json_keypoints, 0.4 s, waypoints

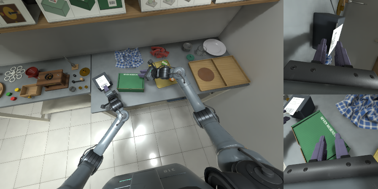R 623 -78 136, 49 65 -57, 80 -60 0, 24. L 573 207 80, 84 41 -34, 31 15 94, 24. Base. Camera 215 -10 756, 36 -6 -93, -18 -98 0
{"right": {"points": [563.7, -156.4, 204.7, 605.3, -64.5, 136.0, 640.5, -91.2, 135.9]}, "left": {"points": [471.3, 157.3, 121.5, 579.6, 209.8, 101.0, 565.7, 203.2, 59.2]}, "base": [0.0, 0.0, 0.000]}

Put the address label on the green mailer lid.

{"right": {"points": [563.7, -156.3, 204.7, 605.3, -64.4, 136.1, 640.5, -91.0, 136.0]}, "left": {"points": [483.7, 164.3, 119.7, 592.1, 216.6, 99.2, 578.2, 210.0, 57.5]}}
